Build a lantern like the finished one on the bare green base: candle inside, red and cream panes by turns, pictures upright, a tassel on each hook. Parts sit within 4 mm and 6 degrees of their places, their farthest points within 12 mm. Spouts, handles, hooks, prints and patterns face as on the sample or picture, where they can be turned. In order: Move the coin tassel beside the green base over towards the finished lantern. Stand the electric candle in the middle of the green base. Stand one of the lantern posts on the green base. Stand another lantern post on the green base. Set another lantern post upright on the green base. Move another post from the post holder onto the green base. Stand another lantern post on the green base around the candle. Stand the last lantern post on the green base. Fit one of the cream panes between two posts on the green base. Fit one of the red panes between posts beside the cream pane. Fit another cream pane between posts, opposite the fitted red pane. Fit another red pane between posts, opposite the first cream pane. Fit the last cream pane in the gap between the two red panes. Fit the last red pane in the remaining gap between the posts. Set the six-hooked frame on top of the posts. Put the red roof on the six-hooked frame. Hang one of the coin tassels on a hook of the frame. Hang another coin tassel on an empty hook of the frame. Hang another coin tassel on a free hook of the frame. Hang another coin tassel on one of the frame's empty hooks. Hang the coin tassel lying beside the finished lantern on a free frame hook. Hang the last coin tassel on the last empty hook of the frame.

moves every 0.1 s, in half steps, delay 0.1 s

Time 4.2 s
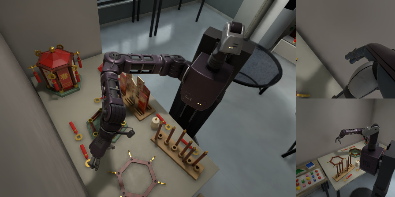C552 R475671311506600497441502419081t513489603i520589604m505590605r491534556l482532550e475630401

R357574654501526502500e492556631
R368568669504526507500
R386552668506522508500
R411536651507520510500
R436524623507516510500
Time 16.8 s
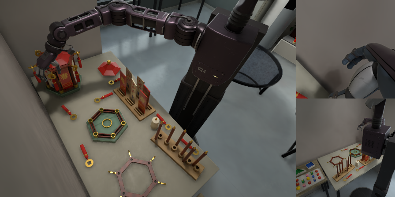C552 R407649394500600500431500428056t513505605i520574605m506574605r492534555l482533550e478596446

R503460501e499462498
R503460501e499464498
R503462501e499466498
R503466498e501466497
R503462498e499462498
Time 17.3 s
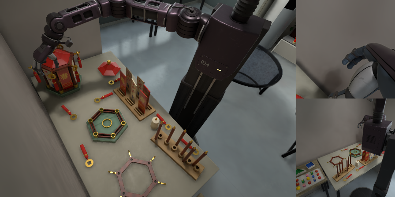C552 R406639394500600500431500428056t513505605i520574605m506574605r492534555l482533550e478587446

R503460498e499462498
R504464499e499466498
R504472499e499470496
R502482499e499476496
R502492499
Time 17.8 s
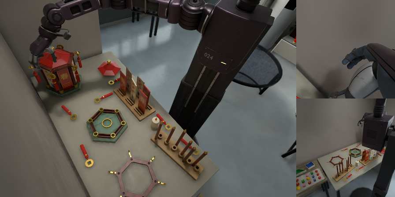C552 R407631394500600500431500428056t513505605i520574605m506574605r492534555l482533550e478578446

hold
hold
hold
hold
B495502500
B483506500
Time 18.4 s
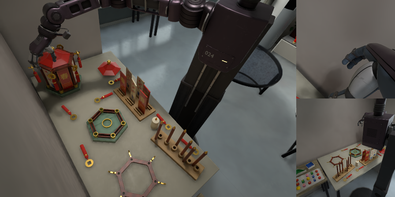C552 R406631394500600500431500428056t513505605i520574605m506574605r492534555l482533550e478576446

B468512500
B456517500
B450519500
B452517501
B461514501
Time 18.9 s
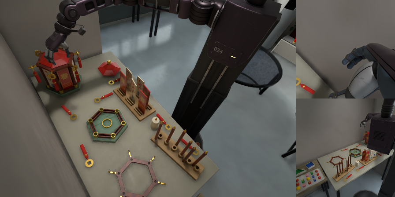C552 R421631405500600500431500428056t513505605i520574605m506574605r492534555l482533550e493576457

B476509500
hold
hold
hold
hold
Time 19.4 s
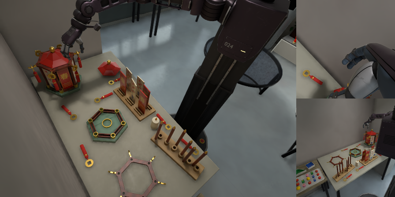C552 R431631412500600500431500428056t513505605i520574605m506574605r492534555l482533550e502576462

hold
hold
hold
hold
hold
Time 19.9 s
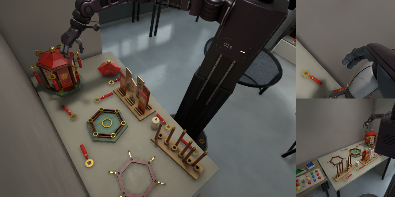C552 R431631412500600500431500428056t513505605i520574605m506574605r492534555l482533550e502576463

hold
hold
R517502496
R530510492
R555522482
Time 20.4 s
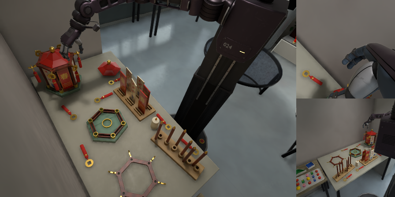C552 R431631411500600500431500428056t513505605i520574605m506574605r492534555l482533550e502576464

R577532475
R597540469
R605544466500498500500
R609546465
R606544465
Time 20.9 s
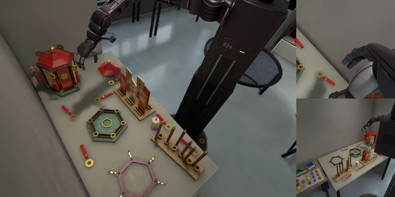C552 R450640405499600500431500427056t513505605i520574605m506574605r492534555l482533550e506575472

R606544465
R608546464
R606546465
R606546465499498498500
R606546465
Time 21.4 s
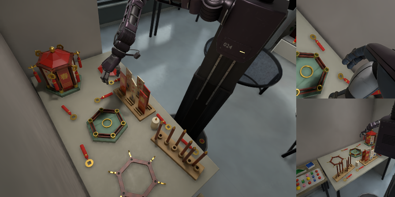C552 R476651397499600500432500427056t513505605i520574605m506574605r492534555l482533550e506576472

R604546464
R604546464500500500500
R606546465e485544445
R606544465
R604544464
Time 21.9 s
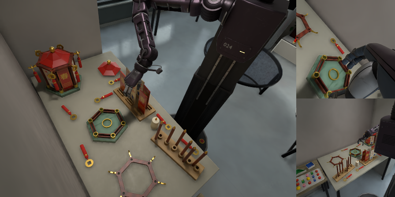C552 R502663388500600500432500426056t513505605i520574605m506574605r492534555l482533550e502585462

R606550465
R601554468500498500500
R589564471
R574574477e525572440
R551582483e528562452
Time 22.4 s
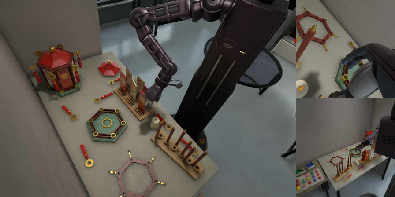C552 R527676380500600500433500426056t513505605i520574605m506574605r492534555l482533550e504603445

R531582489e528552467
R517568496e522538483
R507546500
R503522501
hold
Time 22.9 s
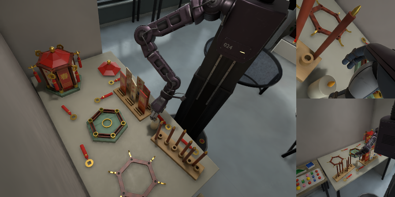C552 R534694377500600500433500426056t513505605i520574605m506574605r492534555l482533550e509615437

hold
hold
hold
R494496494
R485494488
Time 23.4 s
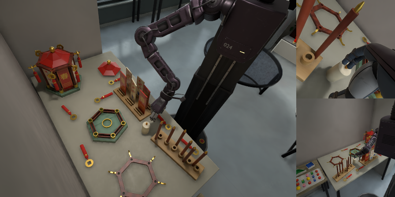C552 R534695377500600500433500426056t513505605i520574605m506574605r492534555l482533550e510615437

R472492480
R463492477
R471500481
R486510490
R498512497
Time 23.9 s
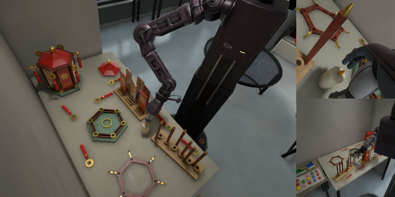C552 R527694373500600500433500426056t513505605i520574605m506574605r492534555l482533550e508613436

hold
hold
hold
R497496495
R488492489
R473490482
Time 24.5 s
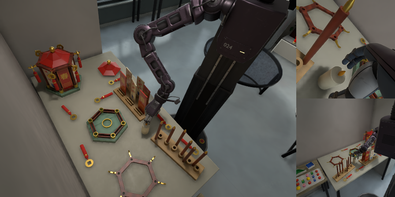C552 R527695373500600500433500426056t513505605i520574605m506574605r492534555l482533550e509613435

R467492479502500499500
R474502483e494488487
R488510489
R498510497
hold
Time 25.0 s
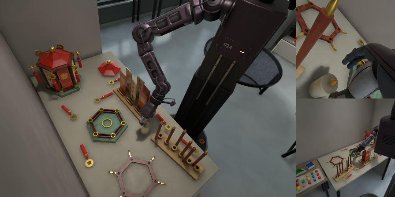C552 R520695369501600500433501426056t513505605i520574605m506574605r492534555l482533550e507611433

hold
hold
hold
R503512501
R503526501
R503542501498498501500
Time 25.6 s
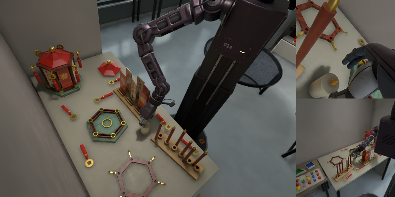C552 R520696369500600500433501426056t513505605i520574605m506574605r492534555l482533550e508612433

R503548501
R503546501
R502536499t500505500i500495500m499495500
R502520499
R502510499i500495500m500495500
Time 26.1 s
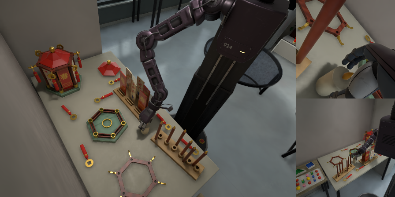C552 R520707369500600500434500425051t513507605i520571605m505571605r492534555l482533550e512618431

Rt500504500i500495500m500495500
Rt500504500i500495500m500495500
Rt500504500i500495500m500495500
Rt500504500i500495500m500495500
Rt500504500i500495500m500499500
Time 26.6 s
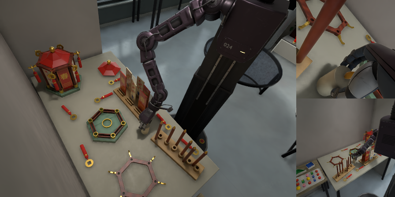C552 R520708369500600500434500425039t513513605i520564605m505564605r492534555l482533550e512619431

Rt500502500i499499500m500499500
Rt500508499i499498499m500497499r500500499l500500499
Rt501512498i499495499m500494498r500500497l501500498
Rt501512498
Rt501513498i499493499m500493498l501500498
Rr500500498l500500498
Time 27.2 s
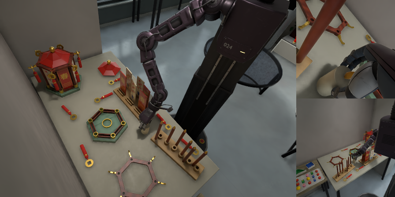C552 R520708369500600500434500425036t513514605i520563605m505564605r492534553l483533548e512619431

Rt500512498r500500498l500500498
Rr500500498l500500498
hold
Rr499500498l500501498
R501492502
R500478500
R488458501500504500500r500501498l500501499e480472506
R472438502500510500500e470458513
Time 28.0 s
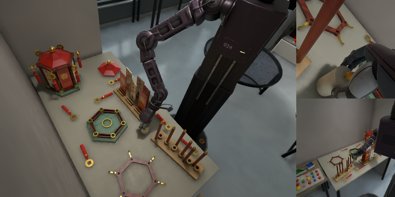C552 R520706369500600500434500425036t513514605i520563605m505564605r491534549l482534544e512618432

R444434506500520500500e470454520
R415446509500530500500e475458520
R393462509501538502500
R386472509501540502500
R384476510500540500500
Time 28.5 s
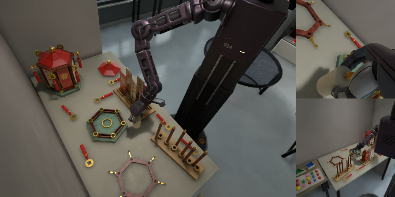C552 R507694371500600500423500436036t513514605i520563605m505564605r492535548l482534544e505608435

R386476509498540501500
R389480510498538501500
R393486509501536502500e495488479
R412504509501530502500e500502468
R441526506501522502500e509516467
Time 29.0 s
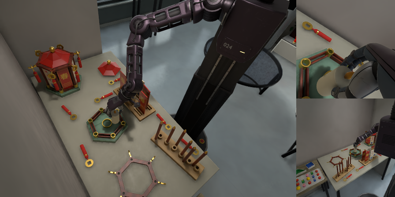C552 R475689374500600500405500469036t513514605i520563605m505564605r492535548l482534544e504604435

R469540504500512500500
R488540501
R498528501499502503500
hold
hold
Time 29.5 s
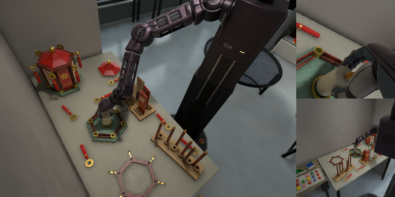C552 R466697374500600500402500479036t513514605i520563605m505564605r492535548l482534544e507609428

hold
hold
hold
R503498501
R503500501
R501504502499498498500
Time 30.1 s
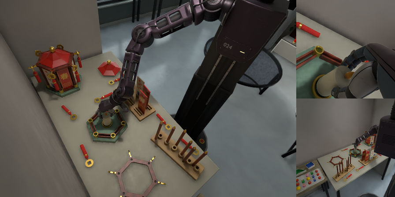C552 R466698374499600500402499480036t513514605i520563605m505564605r492535548l482534544e507609428

R500506500
R501506502
R503506501
R504508499
R504508499
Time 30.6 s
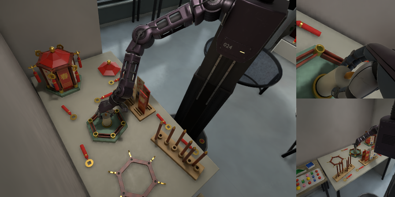C552 R466700375500600499402500479036t513514605i520563605m505564605r492535548l482534544e507610427

R503508501
R501506502
R503504501
R502502499
hold
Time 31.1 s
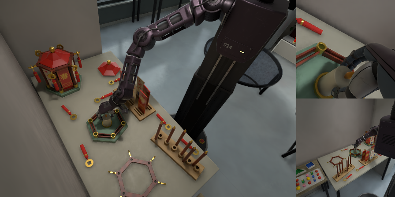C552 R466702375500600499402500479036t513514605i520563605m505564605r492535548l482534544e509612426

hold
Rt501510498i500495499m500495499r500501499l500501499
R503498501t500503500i500498500m500498500r500501500l500501500
Rt500499500i500501500m500501500r500499500l500500501
Rt500497500i500504500m500503500r500499500l500499501
Rt500495500i500505500m500505500
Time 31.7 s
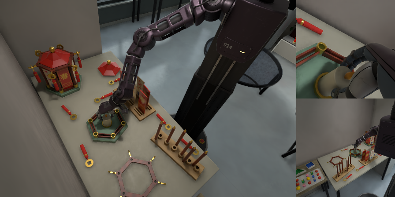C552 R466702375500600499402500479039t512512605i520563605m505564605r492535548l482535544e509612426

Rt500491500i500510500m500510500r500500503l500500501
Rt500493500m500507500r500499503l500500501
Rt501497500r500501504l501499505
R503496501r500500505
R504484499l500500503
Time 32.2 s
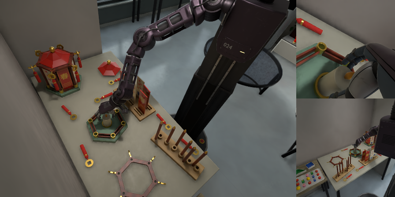C552 R466702375500600499402500479056t512505605i520574605m505573605r492534551l482534547e509612426

R504468499r500499503l500500501
R512442497500496500500l500500501
R525422495502490499500t500506500i500494500m500494500r500500501l501499501e470446537
R550414488500480500500t500512500i500488500m500488500
R573420483500470500500i500488500m500488500
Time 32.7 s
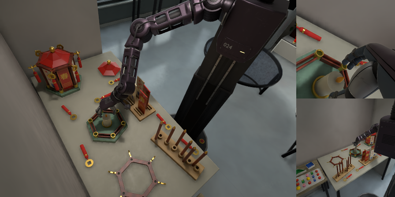C552 R468692374500600499403500476054t513506605i520573605m505572605r492534555l482533549e504606431

R590436476500462500500t500511500i500489500m500490500
R596454474502460499500t500503500i500498500m500498500
R599468475502458499500t500502500i500497500m500497500
R597470476500458500500t500501500i500498500e495488503
R599472475500458500500t500506499i499495499m500496499r500500499l500500499
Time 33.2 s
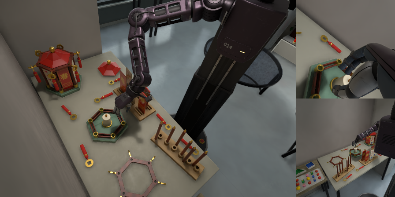C552 R491677368500600500417500445028t513518605i520560605m505559605r492534555l482533550e501598438

R596472474502458499500t500503500i500498500m500499500r499500500l500500501
R598472473502458499500t500501500i500501500r500500501l500500501
R596470474499458498500i500501500r500500501l500500501
R597470476499458498500i500501500e500496478
R599470475500458500500e499494469
